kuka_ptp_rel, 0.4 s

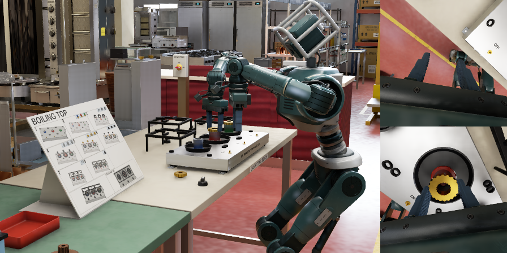R joints 110 17 -104 98 -72 80 38, 423 -19 936, 1 0 -100, 63 -78 0, 52. L joints 111 74 -89 110 -77 107 38, 384 363 1012, 0 0 -100, 0 -100 0, 53. Torso joints 315. Base. Camera 659 2233 1362, -6 -98 -18, -100 6 0

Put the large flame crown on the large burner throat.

R: PTP_REL {A1 0.41, A2 0.06, A3 0.30, A4 0.03, A5 0.31, A6 0.39, A7 0.00}
R: GRIP(65.2)
L: PTP_REL {A1 0.05, A2 0.06, A3 0.03, A4 0.11, A5 0.03, A6 0.03, A7 0.05}
